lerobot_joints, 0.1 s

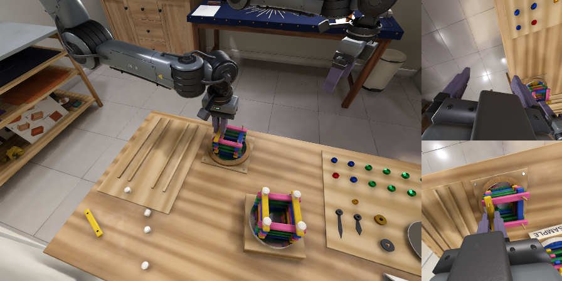R joints 8 -3 -23 81 -45 -89 -49, 403 -33 100, 0 0 -100, 89 45 0, 13. L joints 29 1 1 71 3 -100 -5, 594 270 220, 0 0 -100, 0 -100 0, 94. Torso joints 633. Base. Camera 705 -351 556, -48 44 -76, 70 71 -3
{"right_j1.pos": 7.7, "right_j2.pos": -2.8, "right_j3.pos": -23.0, "right_j4.pos": 81.2, "right_j5.pos": -44.6, "right_j6.pos": -89.1, "right_j7.pos": -48.8, "right_grip.pos": 14, "left_j1.pos": 29.3, "left_j2.pos": 1.3, "left_j3.pos": 1.2, "left_j4.pos": 70.9, "left_j5.pos": 3.3, "left_j6.pos": -100.2, "left_j7.pos": -4.9, "left_grip.pos": 100, "t1.pos": 632.5, "forward.pos": 0.0, "left.pos": 0.0, "turn_left.pos": 0.0}

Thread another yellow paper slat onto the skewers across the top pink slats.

{"right_j1.pos": 7.7, "right_j2.pos": -2.8, "right_j3.pos": -23.0, "right_j4.pos": 81.2, "right_j5.pos": -44.6, "right_j6.pos": -89.1, "right_j7.pos": -48.8, "right_grip.pos": 30, "left_j1.pos": 29.3, "left_j2.pos": 1.3, "left_j3.pos": 1.2, "left_j4.pos": 70.9, "left_j5.pos": 3.3, "left_j6.pos": -100.2, "left_j7.pos": -4.9, "left_grip.pos": 100, "t1.pos": 632.5, "forward.pos": 0.0, "left.pos": -0.1, "turn_left.pos": 0.0}
